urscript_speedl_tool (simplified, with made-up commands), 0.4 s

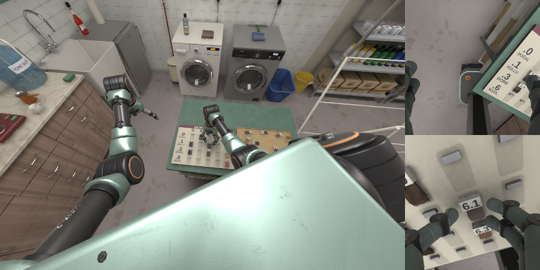R 45 781 397, -1 97 -26, 93 -9 -36, 32, tips 0 -26 146, 12 25 147, -12 22 146. L -313 578 407, 0 100 0, 91 0 41, 126, tips 0 75 145, 12 -74 147, -12 -74 147. Base. Head -24 60. Camera 829, 0 87 50, 100 0 0

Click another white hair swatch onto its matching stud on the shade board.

right: speedl(in_tool([0.006, 0.053, -0.006, -0.04, 0.02, 0.01]), a=5)
right: rq_move(186)
right: set_thumb([0.000, 0.000, 0.000])
right: set_index([0.000, 0.000, 0.000])
right: set_middle([0.000, 0.002, 0.000])
left: speedl(in_tool([0.000, 0.000, 0.000, 0.00, 0.00, 0.00]), a=5)
left: rq_move(0)
left: set_thumb([0.000, 0.000, 0.000])
left: set_index([0.000, 0.000, 0.000])
left: set_middle([0.000, 0.000, 0.000])
set_base([0.000, 0.000, 0.000])
set_head([0.00, 0.00])
